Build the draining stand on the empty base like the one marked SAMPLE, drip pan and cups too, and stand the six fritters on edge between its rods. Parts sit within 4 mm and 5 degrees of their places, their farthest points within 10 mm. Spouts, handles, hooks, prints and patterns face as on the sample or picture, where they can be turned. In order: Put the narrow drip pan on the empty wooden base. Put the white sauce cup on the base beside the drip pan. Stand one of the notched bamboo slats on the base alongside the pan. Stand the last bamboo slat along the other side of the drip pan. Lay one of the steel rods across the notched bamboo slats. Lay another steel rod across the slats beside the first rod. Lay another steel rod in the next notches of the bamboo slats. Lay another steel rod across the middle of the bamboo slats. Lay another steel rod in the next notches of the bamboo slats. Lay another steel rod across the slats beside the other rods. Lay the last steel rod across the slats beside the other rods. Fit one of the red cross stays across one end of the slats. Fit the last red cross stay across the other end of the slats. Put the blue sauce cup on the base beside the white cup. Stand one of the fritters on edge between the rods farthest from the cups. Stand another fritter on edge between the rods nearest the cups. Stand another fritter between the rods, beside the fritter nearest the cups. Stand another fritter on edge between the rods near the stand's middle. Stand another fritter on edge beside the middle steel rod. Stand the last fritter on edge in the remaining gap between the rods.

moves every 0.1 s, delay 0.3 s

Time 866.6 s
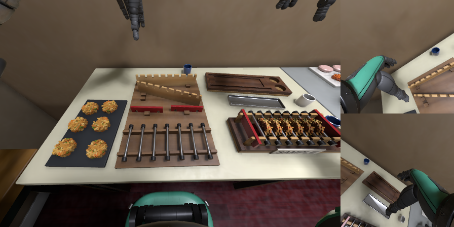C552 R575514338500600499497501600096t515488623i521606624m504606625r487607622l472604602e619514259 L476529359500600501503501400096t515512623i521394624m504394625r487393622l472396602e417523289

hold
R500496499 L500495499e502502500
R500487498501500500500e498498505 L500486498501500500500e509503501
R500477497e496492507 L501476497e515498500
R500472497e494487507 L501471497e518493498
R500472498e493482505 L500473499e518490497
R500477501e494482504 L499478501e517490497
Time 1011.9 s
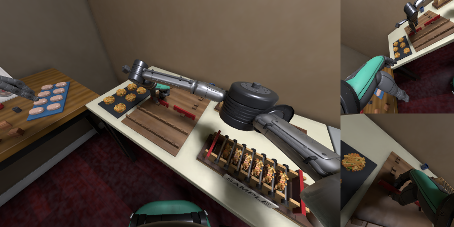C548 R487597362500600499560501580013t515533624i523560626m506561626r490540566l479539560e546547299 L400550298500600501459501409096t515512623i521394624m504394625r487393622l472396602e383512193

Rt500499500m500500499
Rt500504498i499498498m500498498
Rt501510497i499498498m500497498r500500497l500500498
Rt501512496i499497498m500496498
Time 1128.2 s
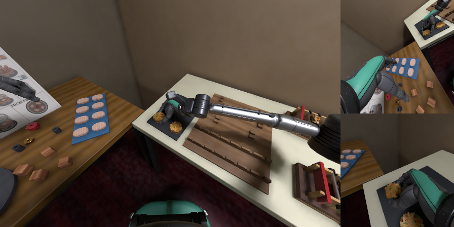C547 R491601337441580492487500599034t515512624i515578626m507544568r490540561l479539555e601556282 L400551298500600501459501409096t515512623i521394624m504394625r487393622l472396602e382512194

R541477503501505490500
R552481504501507487500t501506500r500501499
R556483504500507486500
R557486503500507486500
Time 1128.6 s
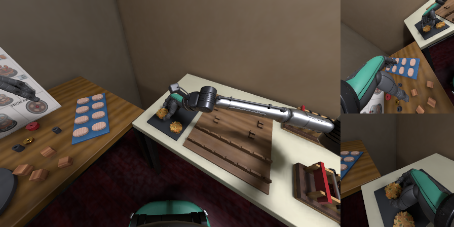C548 R497594338445583494489500599034t515513624i515577625m507545567r490541559l479540554e603552281 L400551298500600501459501409096t515512623i521394624m504394625r487393622l472396602e383512194

R557487502500507486500
R557488502500508485500e518482479
R557489501499508485500
R558489500498508485500
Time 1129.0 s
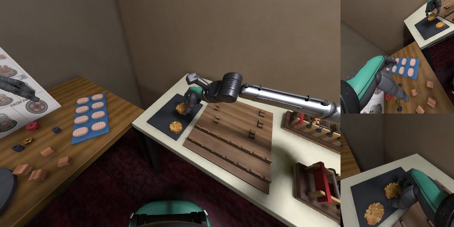C548 R523587339463593500500500600034t515513625i515577625m507545567r490542559l479540554e615542271 L400550298500600501459501409096t515512623i521394624m504394625r487393622l472396602e382512194

R558490499498508485500
R557490499498508484500
R557490498498508484500
R557490497497508484500t502506499
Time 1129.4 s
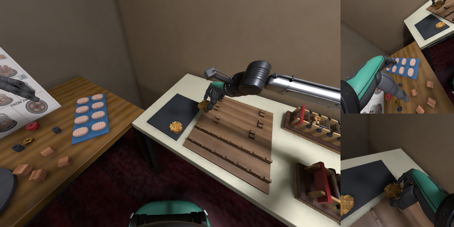C548 R543583340480598502510500599034t515513625i515577625m507545567r490542559l479540554e620538264 L400550298500600501459501409096t515512623i521394624m504394625r487393622l472396602e382512194

R557490496496508485500
R556490495496508485500
R556489494496508485500
R556489493495508484500
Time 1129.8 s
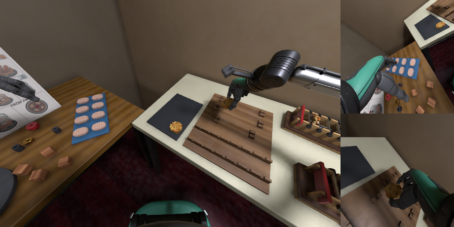C548 R567580339501600500521500598034t516513624i515577625m507545567r490542559l479540554e624535256 L400550298500600501459501409096t515512623i521394624m504394625r487393622l472396602e382512194

R556489492495508484500
R556490491495508485500
R556491490494509485500
R556491488493509485500
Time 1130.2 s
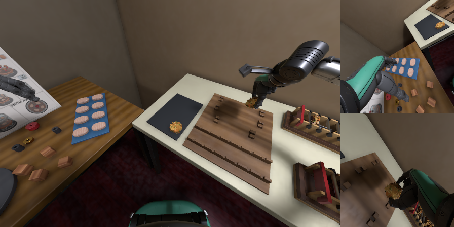C548 R590575336521597492532501595033t517513624i515577625m507545567r490542559l479540554e626534250 L400550298500600501459501409096t515512623i521394624m504394625r487393622l472396602e382512194

R555491488493508485500t499506500
R555492486493508485500
R555493485493509485500
R556495484492509485500
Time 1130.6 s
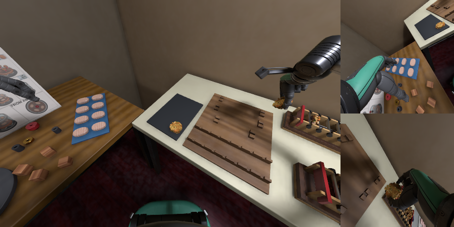C548 R616571330540589479544501590033t517513624i515577625m507545567r490542559l479540554e628533244 L400550298500600501459501409096t515512623i521394624m504394625r487393622l472396602e382512194

R555497484491509486500
R555499482491508486500
R553503481491508486500
R548513482491507487500
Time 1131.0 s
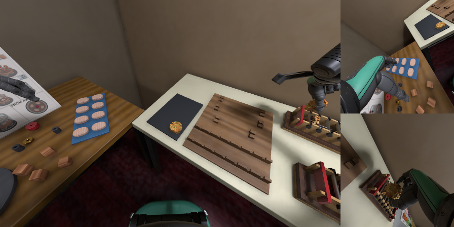C548 R636568324552578466553501585034t516513624i515577625m507545567r490542559l479540554e628533241 L400550298500600501459501409096t515512623i521394624m504394625r487393622l472396602e382512194

R540523485493506490500
R524528491496504494500
R509526497
R500517500
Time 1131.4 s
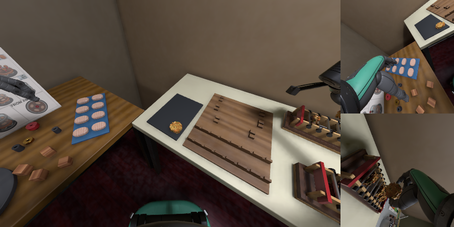C548 R659572316561562450563501578034t516513624i515577625m507545567r490542559l479540554e629533238 L400550298500600501459501409096t515512623i521394624m504394625r487393622l472396602e382512194

hold
hold
hold
hold
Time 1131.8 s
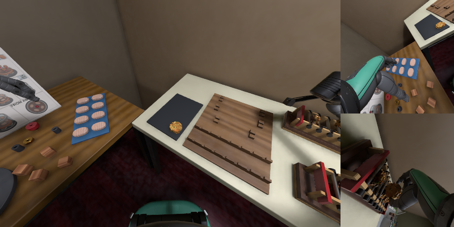C548 R661579315561560448564500577034t516513624i515577625m507545567r490542559l479540554e629534238 L400550298500600501459501409096t515512623i521394624m504394625r487393622l472396602e382512193

R499501501498500498500
R498503501497500497500
R497505501497500496500
R497505501497500496500
R497505501497500496500
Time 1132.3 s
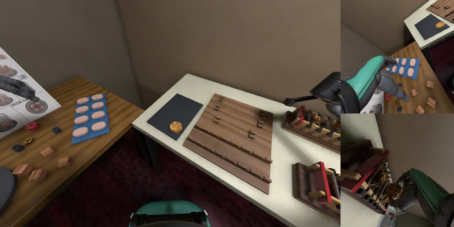C548 R661580315562558448564500577034t516513624i515577625m507545567r490542559l479540554e628535239 L400550298500600501459501409096t515512623i521394624m504394625r487393622l472396602e382512194

R497507500497500496500
R498509500
R499511500
R500511500
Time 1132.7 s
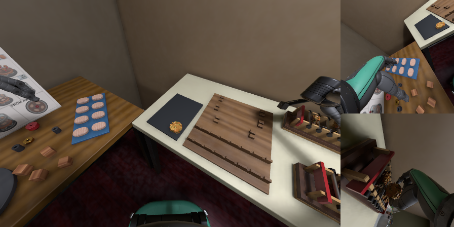C548 R660581315565553446564500577034t516513624i515577625m507545567r490542559l479540554e628536241 L400550298500600501459501409096t515512623i521394624m504394625r487393622l472396602e382512194

R500511500
R500507500
hold
hold
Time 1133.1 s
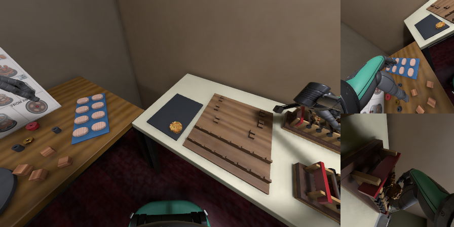C548 R660586315566551445564500577034t516513624i515577625m507545567r490542559l479540554e628537243 L400550298500600501459501409096t515512623i521394624m504394625r487393622l472396602e382512194

R500499500
Rt503506500
hold
R500499500
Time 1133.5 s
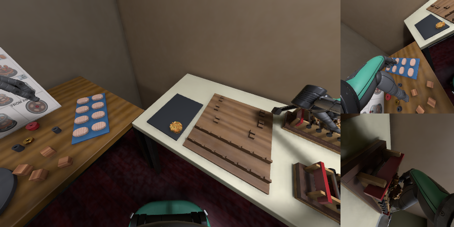C548 R660587315566551445564500577033t515513624i515577625m507545567r490542559l479540554e628537243 L400550298500600501459501409096t515512623i521394624m504394625r487393622l472396602e383512194

hold
hold
hold
Rt501503500i500497500
